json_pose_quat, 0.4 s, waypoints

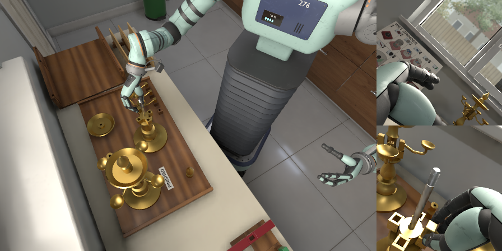R 535 -283 202, 10 35 -93, 95 -30 -1, 6, tips 14 29 104, 18 49 105, 3 45 106. L 415 291 250, 17 -98 9, -98 -18 -9, 81, tips 13 10 103, 18 -89 104, 3 -89 105. Camera 807 71 829, -43 -24 -87, -53 85 2
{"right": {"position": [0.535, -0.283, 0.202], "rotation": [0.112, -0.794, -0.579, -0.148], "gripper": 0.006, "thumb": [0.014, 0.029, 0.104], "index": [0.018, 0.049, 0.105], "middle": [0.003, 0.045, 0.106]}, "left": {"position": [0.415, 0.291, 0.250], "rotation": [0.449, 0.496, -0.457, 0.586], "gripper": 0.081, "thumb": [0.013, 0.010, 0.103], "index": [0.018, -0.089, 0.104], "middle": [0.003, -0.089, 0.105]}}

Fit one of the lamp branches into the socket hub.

{"right": {"position": [0.544, -0.284, 0.203], "rotation": [0.135, -0.696, -0.692, -0.133], "gripper": 0.000, "thumb": [0.017, 0.043, 0.099], "index": [0.017, 0.039, 0.101], "middle": [0.004, 0.041, 0.104]}, "left": {"rotation": [0.449, 0.497, -0.456, 0.586]}}
